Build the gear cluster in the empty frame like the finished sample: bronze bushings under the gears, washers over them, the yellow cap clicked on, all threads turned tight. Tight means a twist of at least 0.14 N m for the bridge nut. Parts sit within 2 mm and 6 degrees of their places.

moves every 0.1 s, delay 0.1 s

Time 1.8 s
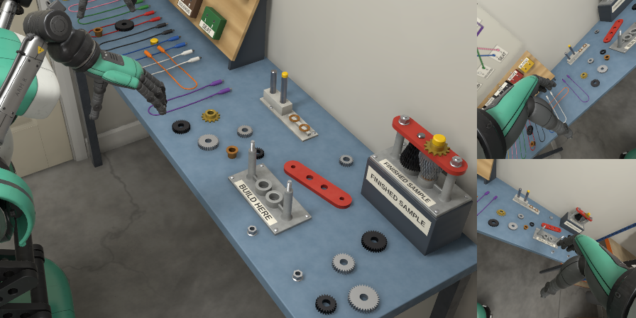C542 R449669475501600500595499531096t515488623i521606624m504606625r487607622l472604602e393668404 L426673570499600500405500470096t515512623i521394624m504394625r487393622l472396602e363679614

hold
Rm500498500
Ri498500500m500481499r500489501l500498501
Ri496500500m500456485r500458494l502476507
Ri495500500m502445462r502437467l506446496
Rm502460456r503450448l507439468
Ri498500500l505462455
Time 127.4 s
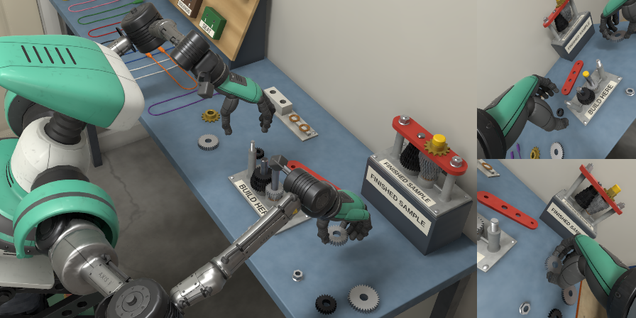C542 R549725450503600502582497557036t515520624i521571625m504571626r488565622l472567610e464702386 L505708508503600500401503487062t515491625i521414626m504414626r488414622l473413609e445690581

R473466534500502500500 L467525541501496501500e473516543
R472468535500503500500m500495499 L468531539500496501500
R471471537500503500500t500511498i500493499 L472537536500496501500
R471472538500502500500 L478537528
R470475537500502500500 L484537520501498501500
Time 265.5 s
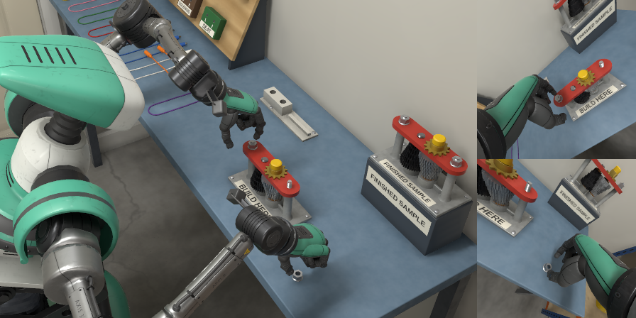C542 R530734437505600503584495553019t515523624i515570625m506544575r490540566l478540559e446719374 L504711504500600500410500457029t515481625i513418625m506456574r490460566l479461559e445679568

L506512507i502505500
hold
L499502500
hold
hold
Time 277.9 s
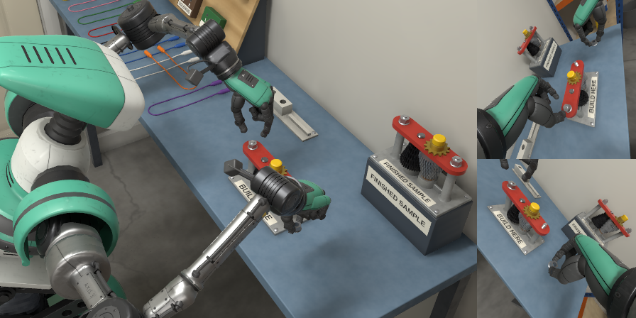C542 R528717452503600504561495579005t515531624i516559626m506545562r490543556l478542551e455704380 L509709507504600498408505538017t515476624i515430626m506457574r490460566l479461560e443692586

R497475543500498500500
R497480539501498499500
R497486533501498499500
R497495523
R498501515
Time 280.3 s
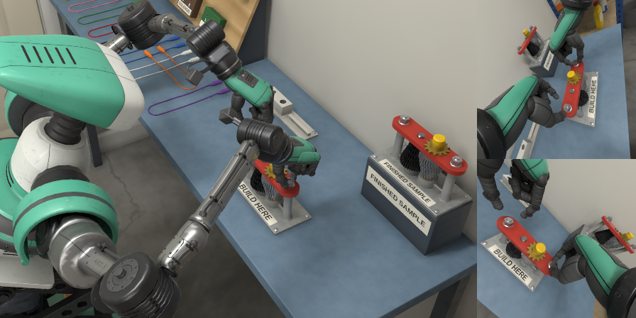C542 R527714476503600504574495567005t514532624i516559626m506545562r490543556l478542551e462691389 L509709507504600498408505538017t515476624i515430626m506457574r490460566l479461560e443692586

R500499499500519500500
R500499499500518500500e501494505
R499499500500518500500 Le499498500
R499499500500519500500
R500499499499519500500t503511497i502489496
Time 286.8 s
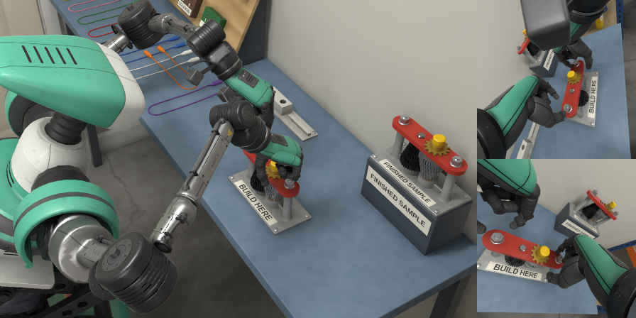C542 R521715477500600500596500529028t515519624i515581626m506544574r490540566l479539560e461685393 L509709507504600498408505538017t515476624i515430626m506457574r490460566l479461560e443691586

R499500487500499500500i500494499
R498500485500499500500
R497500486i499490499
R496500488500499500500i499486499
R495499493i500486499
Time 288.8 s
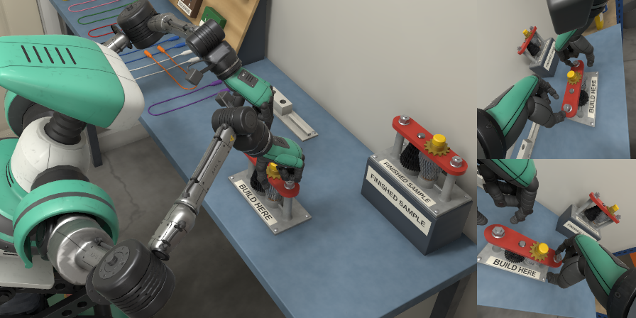C542 R521715475500600501593500537028t515519624i516580626m506544574r490540566l479539560e460687391 L509709507504600498408505538017t515476624i515430626m506457574r490460566l479461560e443691586

R498500485500500500500i499490499
R496500487500499500500i499487499
R495500493i501487499
R496499498i501490499
R497499503499499500500i501500500
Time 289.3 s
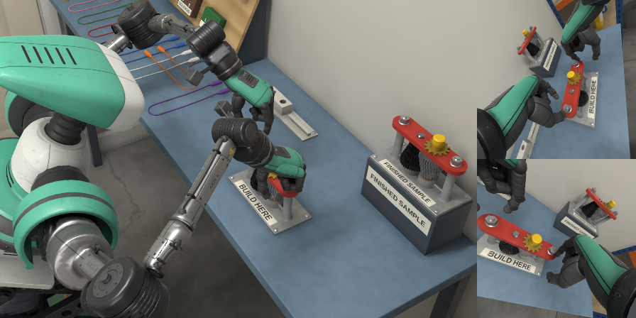C542 R521715469500600501593499538024t515519624i514574625m506544574r490540566l479539560e458691387 L509709507504600498408505539017t515476624i515430626m506457574r490460566l479461560e443691586

R498500507i500504500
R498500510500499500500
R499500513500498500500i500506501
R499500516i500509502
R501500517500498500500i500512502e507495508
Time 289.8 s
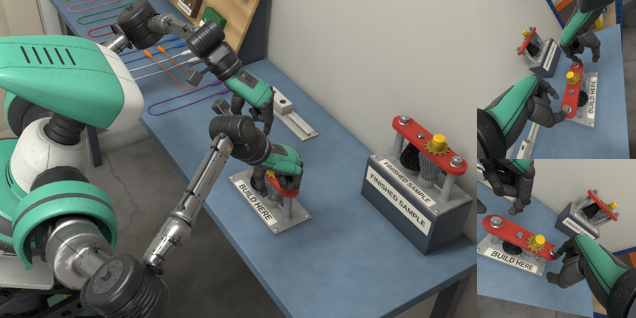C542 R520715470500600500592500539020t515519624i515565624m507544574r490540566l479539560e458689388 L509709506504600498408505539017t515476624i515430626m506457574r490460566l479461560e443691586

R503501514i500517502
R505501508i499519502
R505500501501499500500i499516501
R502500496501498500500i500501500 L499499499
R501499493i500494500
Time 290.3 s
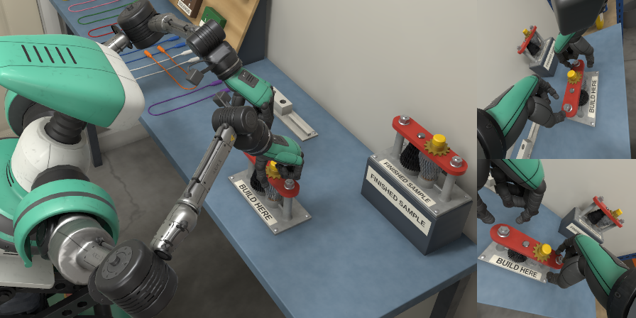C542 R521715476500600500591500541028t515519624i515582626m506544574r490540566l479539560e461687391 L510709507504600498408505538017t515476624i515430626m506457574r490460566l479461560e443691586

R501500490500499500500i500492500
R501500491
R500500493i499493499
Ri499491499
R499500497i499489499
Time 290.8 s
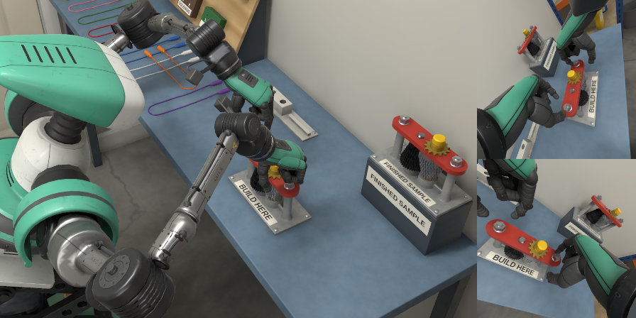C542 R522715473501600501590499543028t515519624i516582626m506544574r490540566l479539560e460689389 L509709507504600498408505538017t515476624i515430626m506457574r490460566l479461560e443691586

Ri499487499
Ri500486498
Ri500485498
Ri501484498
Ri502483498
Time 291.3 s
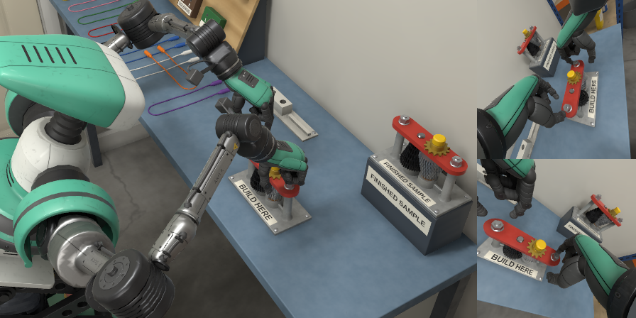C542 R522715473501600501590499543028t515519624i514581626m506544574r490540566l479539560e460689389 L509709507504600498408505538017t515476624i515430626m506457574r490460566l479461560e443691586

R497499494i502482498
R497499490500499500500i502481498
R496499488i502480497
R495499490i503481497
R495499496499498500500
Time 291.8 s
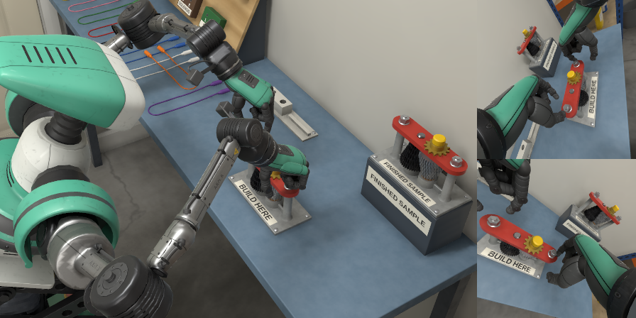C542 R523715470501600501590499543025t515519624i514575625m506544574r490540566l479539560e459691387 L510709507504600498408505538017t515476624i515430626m506457574r490460566l479461560e443691586

R497500500i500506501
R497500504i499512503
R497499507500499500500i499513502
R497499511
R498500514i500508501
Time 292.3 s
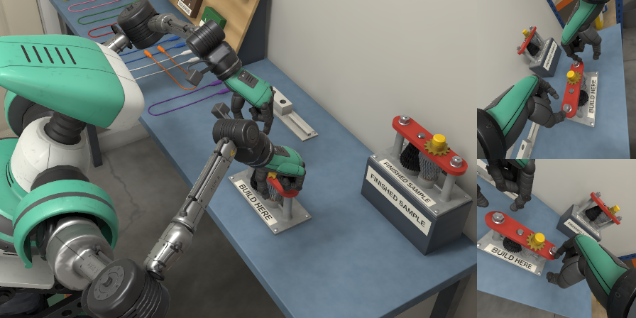C542 R520715469501600500589500545021t515519624i515567625m506544574r490540566l479539560e458691387 L509709507504600498408505539017t515476624i515430626m506457574r490460566l479461560e443691586

R500500516501498501500i500511502
R502501515i500515502
R504501511500498500500i499518502
Ri499519502
R504500500i499512501
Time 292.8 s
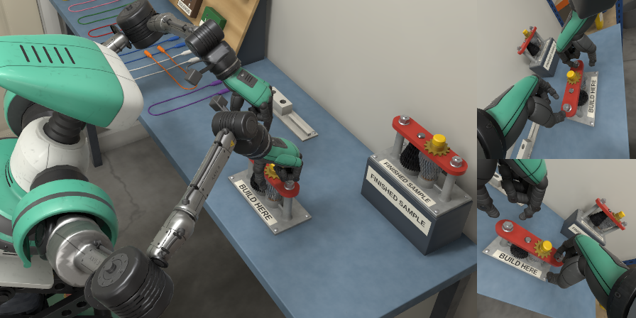C542 R519715475500600500588500547021t515519624i516568624m506544574r490540566l479539560e460688390 L509709507504600498408505538017t515476624i515430626m506457574r490460566l479461560e443691586

R502499496500499500500i500498500
R502499492i500492500
R502500489500499500500
R502500487500499500500i500494500
R501500485500499500500i499492499
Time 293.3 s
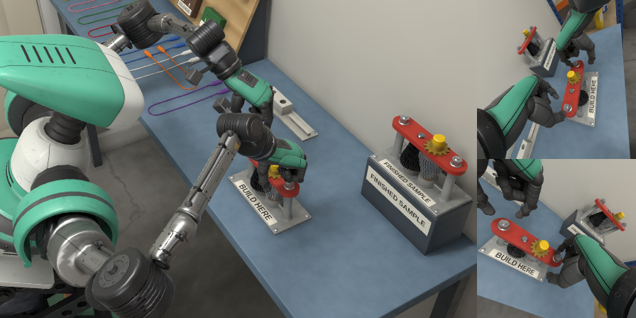C542 R522715473500600500587500549028t515519624i516581626m506544574r490540566l479539560e460689389 L509709507504600498408505538017t515476624i515430626m506457574r490460566l479461560e443691586

R499500486i499489499
R498500488500499500500i500486498
R496499494i501487498
R496499499500499500500i501491499
R497500505i500501501
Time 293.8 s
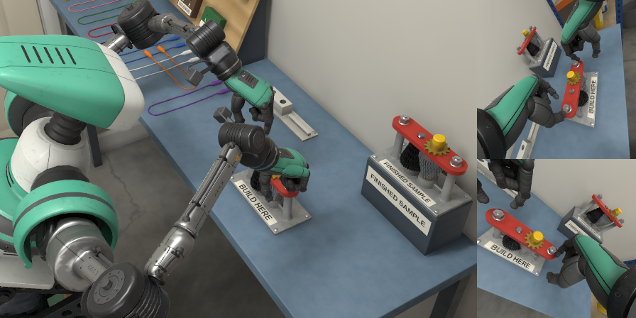C542 R522715467500600501586499550023t515519624i515571624m506544574r490540566l479539560e458693386 L509709507504600498408505539017t515476624i515430626m506457574r490460566l479461560e443691586

R497500508500499500500i500505501
R497500511
R497500514500498500500i500507501
R498500517i500510502
R500499516500498500500i500514502
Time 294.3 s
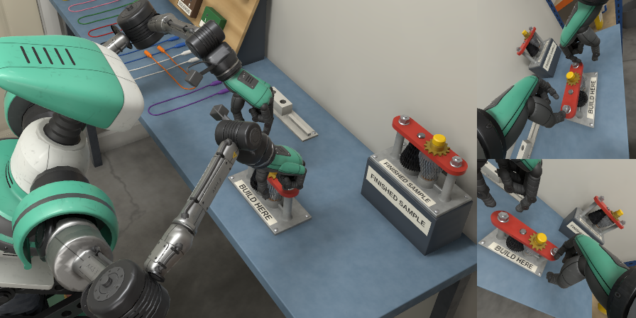C542 R520715470500600500586500551019t515519624i515564623m507544574r490540566l479539560e459691387 L509709506504600498408505539017t515476624i515430626m506457574r490460566l479461560e443691586

R502501512i500517503
R503500508i499519502
Ri499508500
Ri500497499
R499499500500499500500i500493500
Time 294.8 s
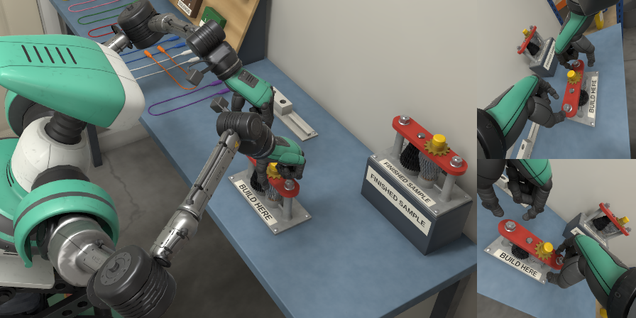C542 R520715476500600500585500553028t515519624i515582626m506544574r490540566l479539560e460688390 L509709507504600498408505538017t515476624i515430626m506457574r490460566l479461560e443691586

Ri500494500
hold
R500500499
R501499497
R502499495
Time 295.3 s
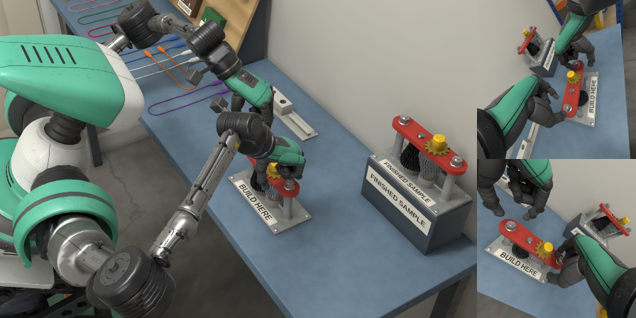C542 R520715476500600500585500553025t515519624i515575626m506544574r490540566l479539560e460688390 L509709507504600498408505538017t515476624i515430626m506457574r490460566l479461560e443691586

R503499494
R502500494500499500500e501507497
R502500494
R503500492
R503500491i498498499
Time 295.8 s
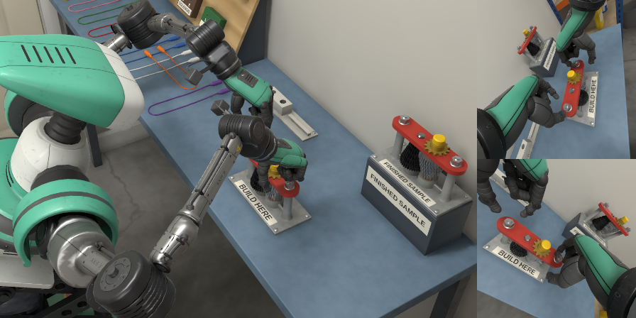C542 R521715474500600500584500555025t515519624i516576626m506544574r490540566l479539560e460691389 L509709507504600498408505538017t515476624i515430626m506457574r490460566l479461560e443691586

R502500490500500500500
R502500490i498493499
R501500491i498489499
R499500492i499487499
R498499493i501486499
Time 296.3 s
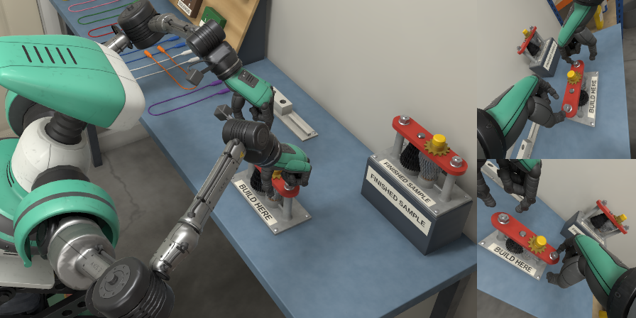C542 R523715470500600501584500555028t515519624i514582625m506544574r490540566l479539560e460692387 L509709507504600498408505538017t515476624i515430626m506457574r490460566l479461560e443691586

R498499493500499500500i502486499
R498499494i502487499
R497500497
R497500500500499500500i500504501
R497500503i500507501
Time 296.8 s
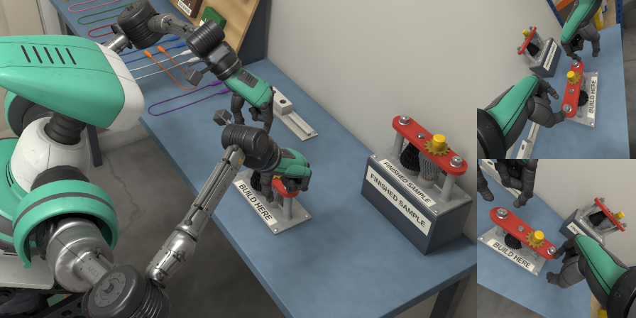C542 R522715467500600501583500555021t515519624i515567624m506544574r490540566l479539560e458694385 L509709507504600498408505539017t515476624i515430626m506457574r490460566l479461560e443691586

R498499505500499500500i500507501
R497499506
R497499507500499500500i500505500
R497499509i501506500
R497499511i501507500
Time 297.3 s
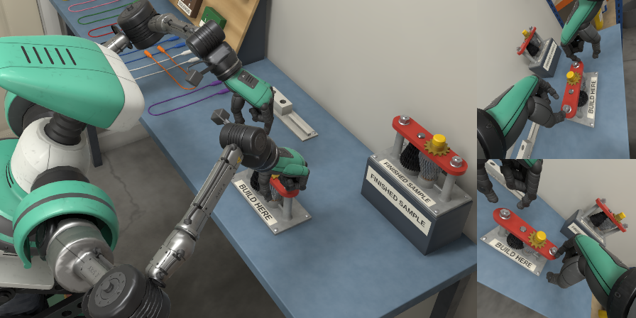C542 R521715468500600500583500556022t515519624i514570625m507544574r490540566l479539560e458693386 L509709506504600498408505539017t515476624i515430626m506457574r490460566l479461560e443691586

R496499513500498500500i501509501
R499499502500500500500i501511501 B500500500
R498499501500498500500i501512502
Ri501512502
Ri501511501
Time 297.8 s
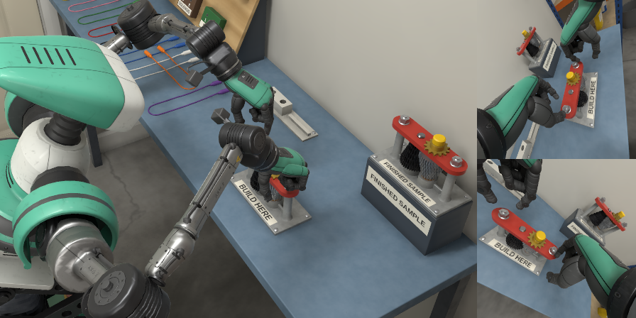C542 R521715468500600500584500555023t515520624i515571625m507544574r490540566l479539560e458693386 L509709507504600498408505539017t515476624i515430626m506457574r490460566l479461560e443691586

Ri502511501
Ri502512501
R499500504
R498498501501498500500i502512501
R498495497i502512501
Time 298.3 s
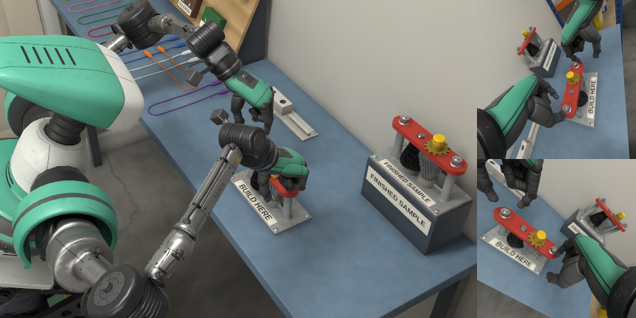C542 R521715468500600500583500556024t515519624i515573625m507544574r490540566l479539560e458693386 L509709506504600498408505539017t515476624i515430626m506457574r490460566l479461560e443691586

R498489497i502511501
R500484500500498499500
R505488510500495500500i501504500
R511496518500490500500i499495499
R515501523500488500500i498491499
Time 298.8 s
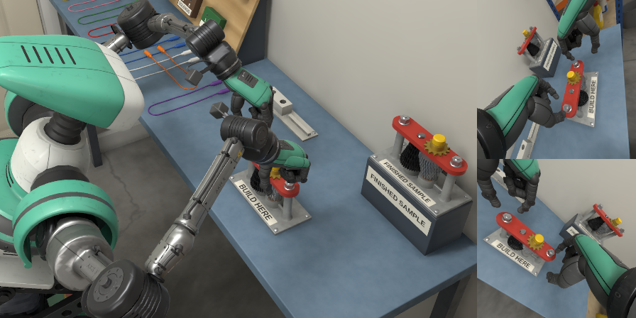C542 R522711469500600500580500560029t515519624i517584626m506544574r490540566l479539560e458692386 L509709507504600498408505539017t515476624i515430626m506457574r490460566l479461560e443691586

R515502522500488500500i498492499
R509506515501492500500i499495500
R503511506501496500500
R500510500
hold
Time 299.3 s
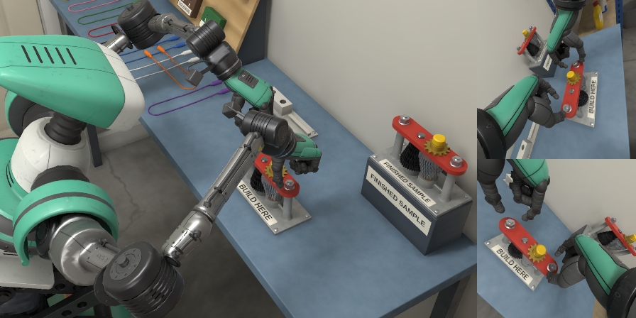C542 R527714476499600501570500571025t515519624i515575626m506544574r490540566l479539560e463689392 L509709507504600498408505539017t515476624i515430626m506457574r490460566l479461560e443691586

hold
R499500500
hold
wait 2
R499500499500506499500t500504500i500494500
R499500497501511497500
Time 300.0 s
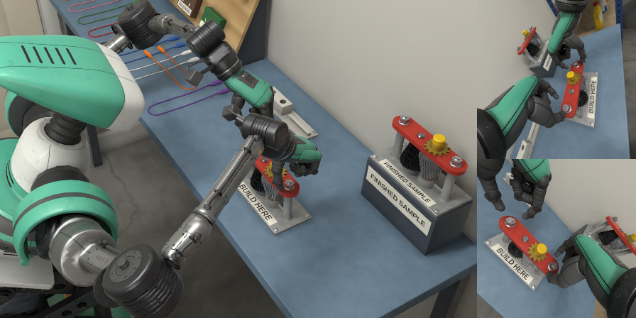C542 R527715476500600501570500571025t515519624i515574626m506544574r490540566l479539560e463689392 L509709507504600498408505539017t515476624i515430626m506457574r490460566l479461560e443691586

R499500496501514497500t500504500i500494500
R499501496501514497500t500504500i500494500
R499501497501509498500t500504500i500494500
R500501499t500504500i501494500
R500501500t500505500i501493500
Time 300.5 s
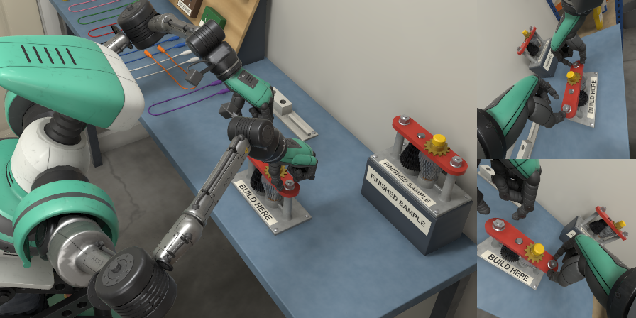C542 R526715475504600502583495556014t515525624i515565626m506544574r490540566l479539560e461689390 L509709507504600498408505539017t515476624i515430626m506457574r490460566l479461560e443691586

R500502500t500505500i501495500
Rt500505500i500499499
Rt500505500
Rt500505500
Rt500505500
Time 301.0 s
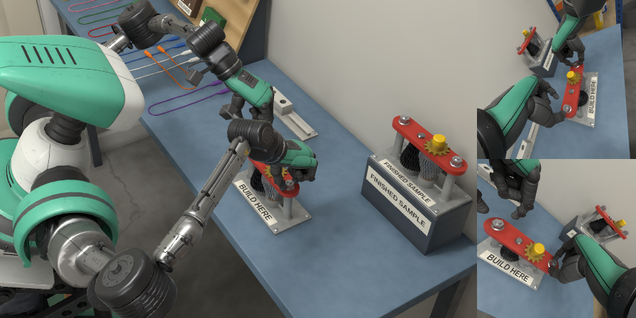C542 R527716475504600502583495556006t516532625i516563626m506544574r490540566l479539560e461689389 L509709507504600498408505539017t515476624i515430626m506457574r490460566l479461560e443691586

Rt500504499i501495499
Rt501514495i502484495m500500497r500500498l500501498
Rt502524490i504475490r500500497l500500497
Rt503527488i505472488m500500497r500500497l501500497
Rm500500497r500500497l501501497
Rm500500497r500500497l501501497
Ri505473488m500500497r500500497
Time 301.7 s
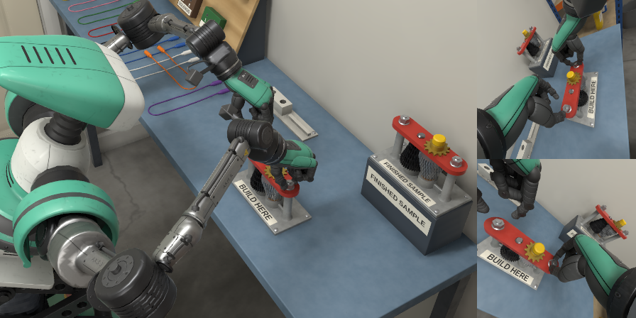C542 R527716475504600502583495556002t516535624i515561625m507544571r490540562l479539556e461690389 L509709507504600498408505539017t515476624i515430626m506457574r490460566l479461560e443691586

Rm500500497r500501497l500500498
hold
Rm500500497r500501497l500500498
hold
R499498501m500500497r500501498l500501498
hold
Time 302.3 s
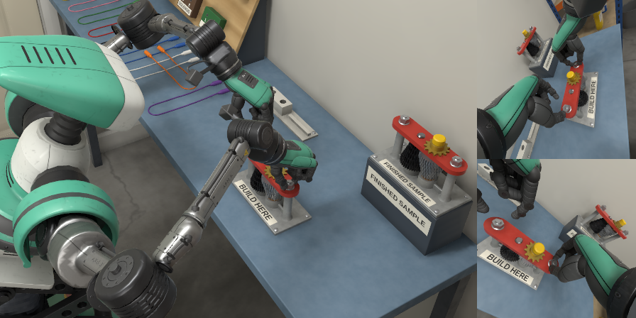C542 R527716475504600502583495556002t516535624i516561625m507544565r490541557l479540552e461690389 L509709507504600498408505539017t515476624i515430626m506457574r490460566l479461560e443691586

hold
R499498500500505500500t502527488m500501499r499501499l500501500
R499498500500510500500
R499498500500513500500
R499498500500513500500e502495505
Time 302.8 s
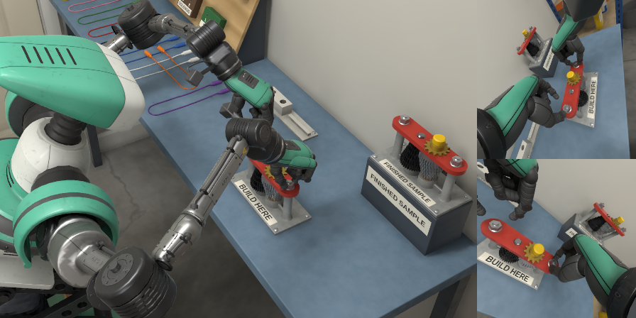C542 R526716475504600502586495550002t515535624i516561625m507545563r490542556l478542551e461688390 L509709507504600498408505539017t515476624i515430626m506457574r490460566l479461560e443691586

R499498500499513500500
R499498500499513500500
R499498500500513500500t506526489
R499498499500514500500
R499498499500514500500
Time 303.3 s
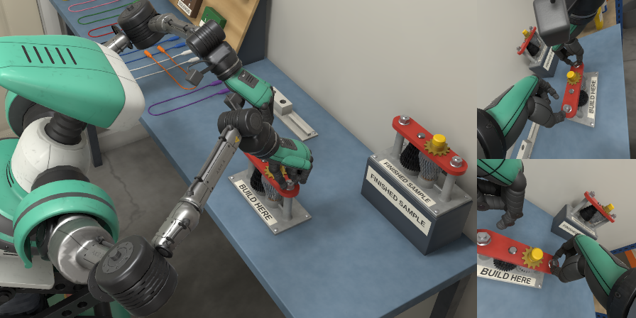C542 R526716475504600501596496529002t512536624i517561625m507545563r489543556l478542551e461685392 L509709507504600498408505539017t515476624i515430626m506457574r490460566l479461560e443691586

R499498499499513500500
R499498499499513500500t508526489
R499498499500512500500
R499498499500510500500
R499498499500507500500t510527489
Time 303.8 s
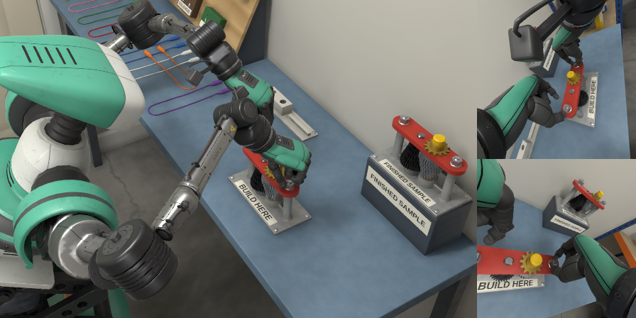C542 R526716475504600500600496507002t512536624i517561625m507545563r489543556l478542551e461680397 L509709507504600498408505539017t515476624i515430626m506457574r490460566l479461560e443691586

R499498499499505500500
R499498498499505500500
R499498498500505500500
R499498498500504500500
R498498499500504500500t511527488
